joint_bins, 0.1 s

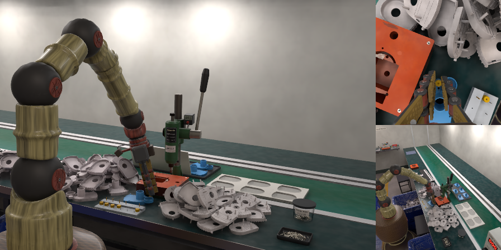R joints -7 2 48 87 -22 40 84, 580 -3 47, 12 -23 -97, -87 -48 1, 11. Torso joints 71. Base. Camera -725 -763 596, 89 42 -20, 43 -90 3

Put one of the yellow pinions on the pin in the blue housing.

128 128 128 128 128 128 128 51 128 128 128 128
